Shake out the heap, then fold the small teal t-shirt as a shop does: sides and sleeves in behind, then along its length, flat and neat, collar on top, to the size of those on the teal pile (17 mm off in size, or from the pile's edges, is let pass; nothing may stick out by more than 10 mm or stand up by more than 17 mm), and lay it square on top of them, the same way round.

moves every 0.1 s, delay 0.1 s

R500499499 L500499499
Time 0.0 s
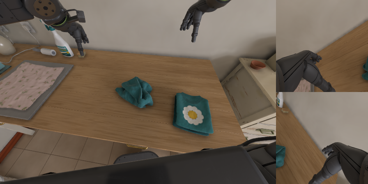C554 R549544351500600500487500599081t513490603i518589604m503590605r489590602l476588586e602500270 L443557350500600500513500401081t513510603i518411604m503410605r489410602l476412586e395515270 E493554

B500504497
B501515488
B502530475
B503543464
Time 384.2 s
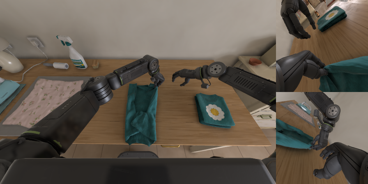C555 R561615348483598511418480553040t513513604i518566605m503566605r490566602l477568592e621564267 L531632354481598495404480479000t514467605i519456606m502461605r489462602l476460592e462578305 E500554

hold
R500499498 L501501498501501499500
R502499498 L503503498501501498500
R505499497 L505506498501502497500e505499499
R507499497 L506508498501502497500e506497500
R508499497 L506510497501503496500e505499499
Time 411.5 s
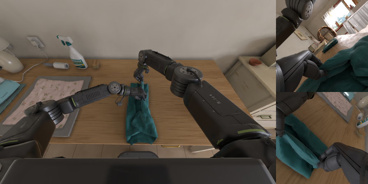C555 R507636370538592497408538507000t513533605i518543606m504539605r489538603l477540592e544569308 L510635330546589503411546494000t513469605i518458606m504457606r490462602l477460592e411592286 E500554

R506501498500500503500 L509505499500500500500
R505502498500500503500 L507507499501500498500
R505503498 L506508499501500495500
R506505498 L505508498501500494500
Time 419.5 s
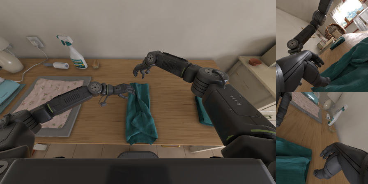C555 R504629375504600499412504548040t512513605i517566605m503566605r489566602l477567592e567570307 L487628333550586512417551480040t512487604i517434605m503434605r489434602l477432592e394589274 E500554

R525485491502508503500 L476487506497489507500
R526486490502508503500 L476488507497489507500
R529487488501508503500e535491489 L476488507497490507500e487475498
R530488488501508503500 L476489507497490506500e489476499
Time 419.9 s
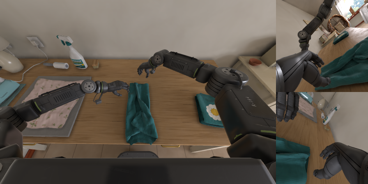C555 R511624372500600501417499556040t512513605i517566605m503566605r489566602l477567592e579568305 L479624335541590514416544467040t512487604i517434605m503434605r489434602l477432592e389580273 E500554

R532489487502508503500 L476490507497490506500e490479498
R532490486502508503500 L477491507497490506500
R533492486502507503500 L478492507498491506500
R532493486501507502500 L479492508498491506500
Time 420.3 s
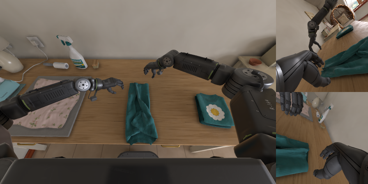C555 R521620369497600504423495563040t512513605i517566605m503566605r489566602l477567592e592565299 L470621338533593515418537456040t512487604i517434605m503434605r489434602l477432592e385573271 E500554

R532495486501506502500 L480494507498492505500
R531496486501506502500 L481495507498492505500
R529497487501505502500 L482495506498493505500
R527498488501505502500 L484496506498493504500
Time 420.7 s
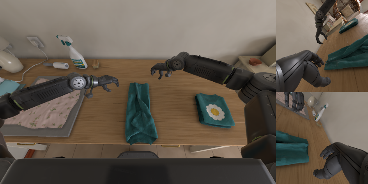C555 R532618365495600506428492569040t512513605i517566605m503566605r489566602l477567592e602564293 L463619341526595516421531447040t512487604i517434605m503434605r489434602l477432592e383569270 E500554

R524498489501504501500 L485497505498494504500
R521499490501504501500e515494486 L488498505499495503500
R514499493e509497491 L492498503
Re504497496
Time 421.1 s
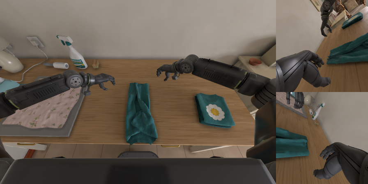C555 R539618361493600507432490572040t512513605i517566605m503566605r489566602l477567592e608563287 L458618343521597515423526441040t512487604i517434605m503434605r489434602l477432592e382567269 E500554

hold
hold
hold
R500499499
hold
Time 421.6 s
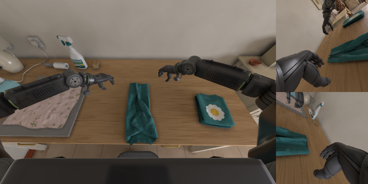C555 R542618360493599508433490573040t512513605i517566605m503566605r489566602l477567592e610563285 L456618344520597516424525440040t512487604i517434605m503434605r489434602l477432592e382567269 E500554

R500499500
hold
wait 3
R497499496500498500500 L503499497499501501500
R494500492500496499500 L507499495499503502500
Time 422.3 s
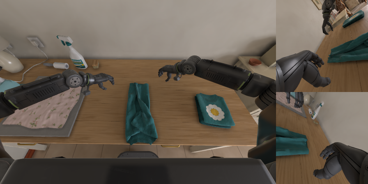C555 R542618361493599508433490573040t512513605i517566605m503566605r489566602l477567592e609563286 L456618344520597516424525440040t512487604i517434605m503434605r489434602l477432592e382567269 E500554

R491500489499494499500 L511500494499505503500
R490500486499492499500 L512500493499507503500
R488500485499491499500 L514501492499507504500
R487500484499490498500 L514501491498508504500
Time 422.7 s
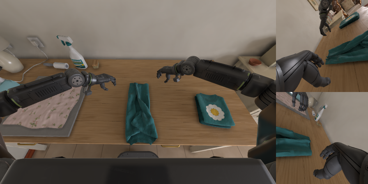C555 R539618358494600506429491569040t512513605i517566605m503566605r489566602l477567592e609563286 L459618342518597514421522443040t512487604i517434605m503434605r489434602l477432592e383567271 E500554

R486501483499489498500 L516502491498509504500
R486502483499488498500 L516503491498510504500
R486503482499488498500 L517504491498510505500
R486504482499487498500 L518505491498510505500
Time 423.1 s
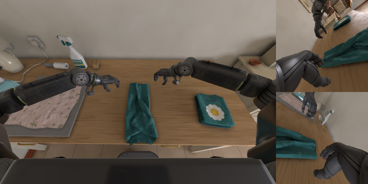C555 R534619352495600505419493559040t512513605i517566605m503566605r489566602l477567592e609563286 L465619339514599509414517453040t512487604i517434605m503434605r489434602l477432592e385568274 E500554

R486505481499486497500 L518506491498511505500
R486506481499486497500 L518508491498512505500
R486507482498486497500 L517509492498512506500
R486508483498485498500 L516510492498512506500
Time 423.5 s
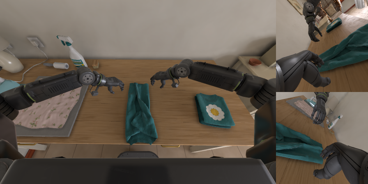C555 R530621346498600503411497545040t512513605i517566605m503566605r489566602l477567592e607564287 L470622336509599506407510464040t512487604i517434605m503434605r489434602l477432592e388569279 E500554

R487509484498485498500 L515510493498512506500
R489510484499485497500 L515511494498512506500
R490510485499485497500 L514512495498512506500
R491511486499485497500 L513513496498512506500
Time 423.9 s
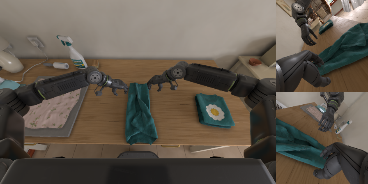C555 R526624342500600501405500532040t512513605i517566605m503566605r489566602l477567592e605565289 L475625335503600503403504475040t512487604i517434605m503434605r489434602l477432592e393571284 E500554

R491511488499486498500e490504508 L512514496498512505500e517503516
R492512488498487498500 L511514497498511505500
R494513489499489498500 L509516498498508504500
R495515491499491498500 L507517499499505503500
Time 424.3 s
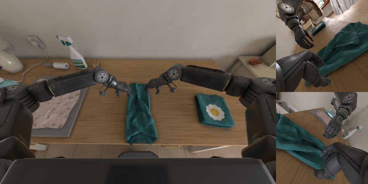C555 R523628337503600500401503514040t512513605i517566605m503566605r489566602l477567592e602566291 L479630333496600500401496490040t512487604i517434605m503434605r489434602l477432592e399572289 E500554

R496519492 L506521498
R497524493 L505524499
R497527493 L504526499
R498528494 L504526499
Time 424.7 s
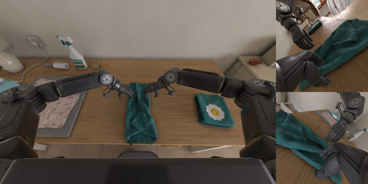C555 R522635335505600499400505507040t512513605i517566605m503566605r489566602l477567592e600569292 L481638333494600499400494493040t512487604i517434605m503434605r489434602l477432592e402575291 E500554

R498526495 L503523498
R499523496 L502520499
R499515498 L501513499
L501507499
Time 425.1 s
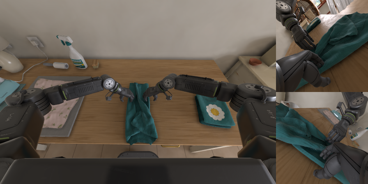C555 R521643333505600499400505508040t512513605i517566605m503566605r489566602l477567592e598574292 L482645333494600499400494493040t512487604i517434605m503434605r489434602l477432592e405579291 E500554

hold
hold
R500499499
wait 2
R502499499
R503499499 Li501500500
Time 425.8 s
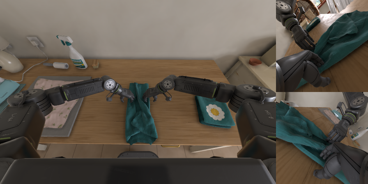C555 R521645333505600499400505508040t512513605i517566605m503566605r489566602l477567592e598575292 L482646333495600499400494493040t512487604i517435605m503434605r489434602l477432592e405580291 E500554

R505499499
R506500499 Lm500500501
R507500499
R508500498
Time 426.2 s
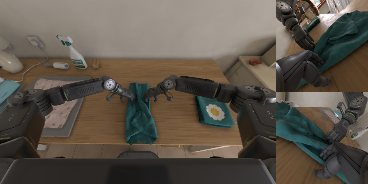C555 R522645333505600499400505508040t512513605i517566605m503566605r489566602l477567592e599575291 L482646333495600499400494493040t512487604i518435605m503434605r489434602l477432592e405580291 E500554

R509499498e504496498 Li500499500
R510499499
R510499499 Li499499500
R509500499
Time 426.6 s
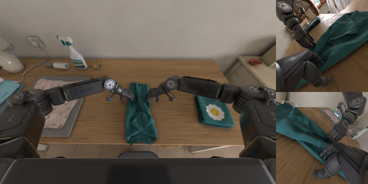C555 R526645333505600499400505508040t512513605i517566605m503566605r489566602l477567592e600574290 L482647333495600499400494493040t512487604i518434605m503434606r489434602l477432592e405580291 E500554

R508500499 Lm500500499
R507500499
R507500499
R505499499
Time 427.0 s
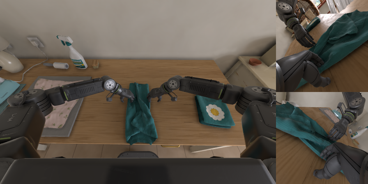C555 R528645333505600499400505508040t512513605i517566605m503566605r489566602l477567592e602574289 L482647333495600499400494493040t512487604i517434605m503434605r489434602l477432592e405580291 E500554

R503499499
hold
Li501500500
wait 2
R500498499 L500496499t500506500i500494500m500494501r500494500l500494500
R500497499501500500500 L500493499t500510500i500488499m500488500r500490500l500491499
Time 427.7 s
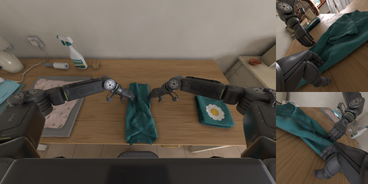C555 R530645333505600499400505508040t512513605i517566605m503566605r489566602l477567592e603574288 L482647333495600499400494493040t512487604i518434605m503434605r489434602l477432592e405580291 E500554

R500496499 L500489499i500488499m500489500
R500496499 L500487499i500495500m500495500
R500495500 L500485499i500500501m500500501
R500495500 L500485499m500501500l500499500
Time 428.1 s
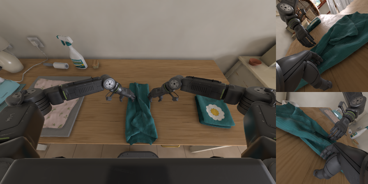C555 R530644333505600500400505508040t512513605i517566605m503566605r489566602l477567592e603573288 L482644333494600499400494493061t512496605i518422605m503423605r489424602l477424591e405579291 E500554

R499494500 L500484499
R499494500 L500485499
R499494500 L499485499501500499500
R499495500 L499487499
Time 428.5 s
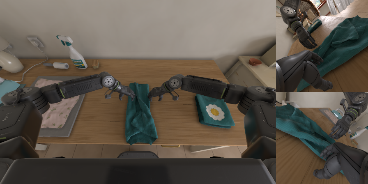C555 R529643333505600500400505508040t512513605i517566605m503566605r489566602l477567592e603573288 L482639333494600499400494493061t512497604i518424606m503424605r489424602l477422591e403577291 E500554

R499495500 L500489498500500500500
R499495500 L502491497500500501500
R499496500 L504492496
R499497500 L506493493500499502500e502493505
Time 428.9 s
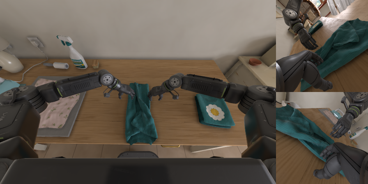C555 R529641334505600500400505508040t512513605i517566605m503566605r489566602l477567592e603572288 L482635333495600500400495493061t512497604i518424606m503424605r489424602l477423591e403576291 E500554

R498497500 L508493490
R498498500 L510493488500499502500
R498498501 L513493486500499502500
R497499501 L515494484500499502500
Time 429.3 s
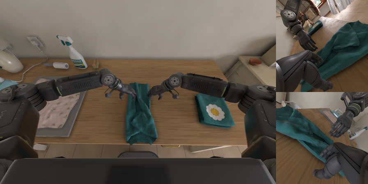C555 R529640334505600500400505508040t512513605i517566605m503566605r489566602l477567592e603572289 L484633331493600500401493492061t512497604i518424606m503424605r489424602l477423591e403573292 E500554

R496500502 L518495482500499502500
R495501502 L519495480500499502500
R494501503 L520495480499499502500
R494501503 L521495480499499502500
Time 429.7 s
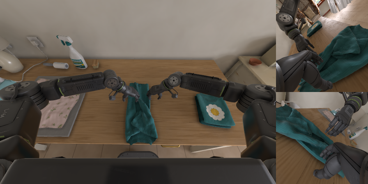C555 R528640335505600500400505508040t512513605i517566605m503566605r489566602l477567592e602572290 L490631325490600500401490491061t512497604i518424606m503424605r489424602l477423591e405573294 E500554

R494501503 L521496481500499502500
R495502502 L521497482500499502500
R495502502 L521497484500499502500
R496502501 L520498486500499502500
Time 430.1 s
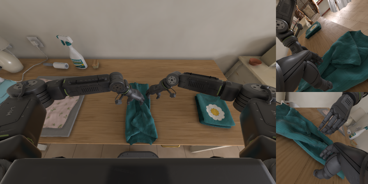C555 R526641336505600500400505508040t512513605i517566605m503566605r489566602l477567592e600573291 L496630320488599499401488490061t512497604i518424606m503424605r489424602l477423591e409573296 E500554

R497502500 L519499488500499502500
R499502499 L519501490
R499503499 L519503492
R500503499 L520505493
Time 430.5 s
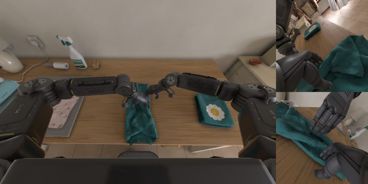C555 R525642337505600500400505508040t512513605i517566605m503566605r489566602l477567592e599573291 L503630315485599499402485488061t512497604i518424606m503424605r489424602l477423591e415575299 E500554

R500504499 L520507494
R500503499 L519508494
R499504499 L516509495
R499503499 L513510495
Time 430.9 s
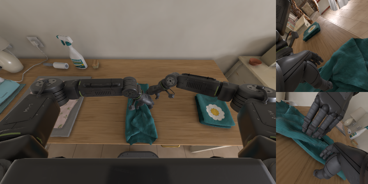C555 R525643337505600500400505508040t512513605i517566605m503566605r489566602l477567592e599574291 L509631314485599498402485488061t512497604i518424606m503424605r489424602l477423591e421577301 E500554

R499504499 L509510496e509503502
R499503499 L505510497
R499504499 L502510497
R499503499 L500511497
